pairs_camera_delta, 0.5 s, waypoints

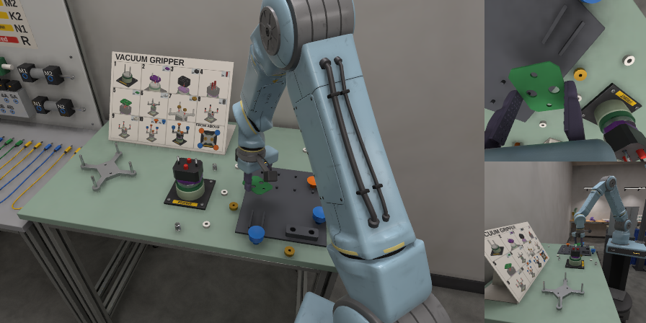R 19 61 816, -3 85 53, -77 32 -55, 55. Base. Camera 651, 2 -78 -62

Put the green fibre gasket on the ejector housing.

position x=-136 y=-84 z=-25 rotation rx=+6.1 ry=-25.2 rz=-19.0 grip=-9
